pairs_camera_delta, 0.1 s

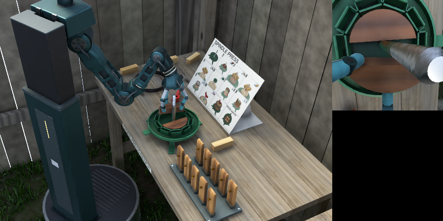R 21 -21 1905, -8 92 39, -99 -11 6, 78, tips 0 -48 152, 44 25 153, -37 22 155. Base. Camera 1302, 1 -78 -63

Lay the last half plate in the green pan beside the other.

position x=+1 y=+1 z=+0 rotation rx=-0.1 ry=-0.4 rz=+0.0 grip=-15 thumb thumb_x=+0 thumb_y=+4 thumb_z=+0 index index_x=-7 index_y=-4 index_z=-1 middle middle_x=+12 middle_y=-7 middle_z=-2 | base forward=+0 left=+0 turn_left=+0.0
